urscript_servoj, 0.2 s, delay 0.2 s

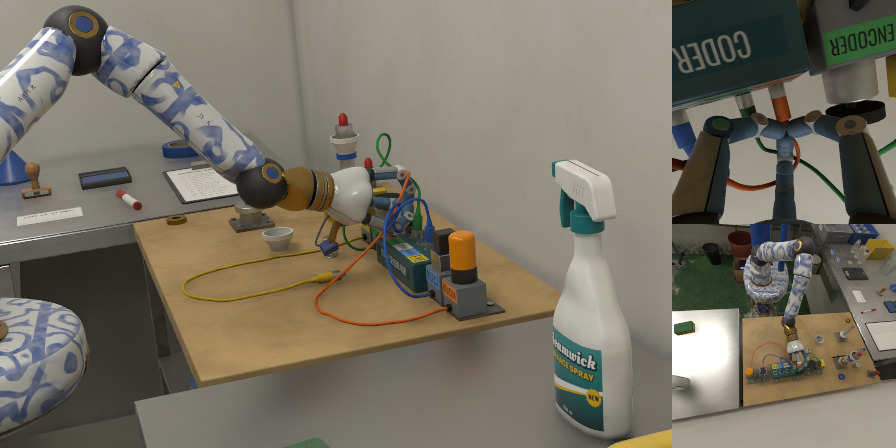R joints -49 55 -40 103 -3 -40 -10, 731 209 90, 92 23 -31, 5 74 68, 0, tips 0 -7 131, 9 6 132, -4 3 130. Torso joints 565. Base. Camera 353 -1364 535, 16 95 -28, 98 -19 -9
servoj([-0.8466, 0.9639, -0.6909, 1.7932, -0.0538, -0.7053, -0.1666])
rq_move(255)
set_thumb([0.000, -0.007, 0.131])
set_index([0.009, 0.006, 0.132])
set_middle([-0.004, 0.003, 0.130])
set_torso([0.565])
set_base([0.000, 0.000, 0.0000])

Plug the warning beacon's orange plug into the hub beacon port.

servoj([-0.8442, 0.9701, -0.6889, 1.7835, -0.0526, -0.7011, -0.1655])
rq_move(218)
set_thumb([0.000, -0.019, 0.133])
set_index([0.016, 0.009, 0.133])
set_middle([-0.018, 0.010, 0.133])
